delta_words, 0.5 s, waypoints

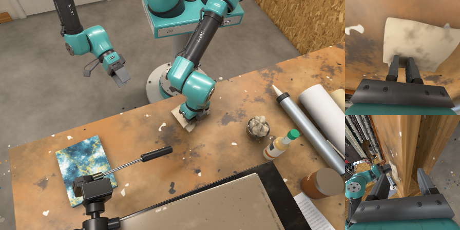R -151 748 557, 57 48 -67, -31 88 36, 66. L 115 770 413, 0 100 0, 80 0 59, 19. Camera 804, 5 88 48, 100 -6 0

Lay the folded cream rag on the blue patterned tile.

R right 0 L down 18 tipaway 0
